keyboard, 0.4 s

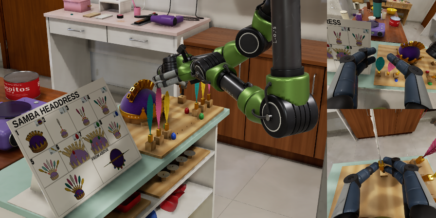R 69 713 1984, 42 59 69, 85 0 -52, 9, tips 0 -13 145, 12 12 146, -12 13 147. L -7 540 1541, -79 41 46, 50 0 86, 24, tips 0 21 146, 12 -20 147, -12 -20 147. Base. Camera 816, 0 39 92, 100 0 0

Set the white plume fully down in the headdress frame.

R> a53 r51 s41 i1 x9 L> x1
